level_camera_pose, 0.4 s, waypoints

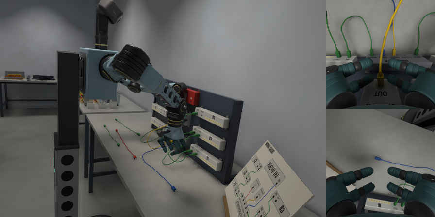R 76 416 937, 1 100 2, -68 0 73, 24, tips 19 -20 109, 19 20 109, -19 20 109, -19 -20 109. L 121 400 1339, 4 100 2, -42 0 91, 27, tips 19 21 109, 19 -22 109, -19 -21 109, -19 21 109. Base. Camera 589, 2 22 97, 100 -9 0
R519604484501600502432500573024t500500500i500500500m500500500r500500500 L530600585504600502458500591027t500500500i500500500m500500500r500500500 B500500500

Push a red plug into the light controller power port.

Rt500499500 L523595581504600502465500594024t500499500i500501500m500501500r500499500
